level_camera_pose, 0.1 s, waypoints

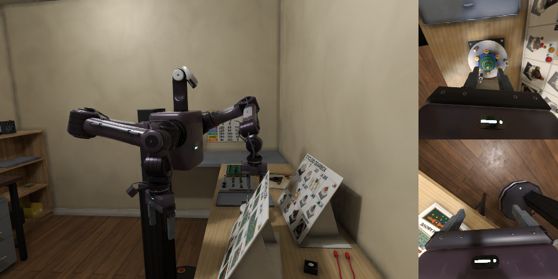R -167 400 755, 0 100 0, -65 0 76, 110. L 195 405 1091, 0 100 0, 96 0 -29, 42. Base. Camera 545, 0 15 99, 100 3 0
R458600439500600500435500576110 L549601523500600500596500471042 B500500500

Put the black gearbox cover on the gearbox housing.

R458600439501600501435500576110 L556598538500600500596500471060
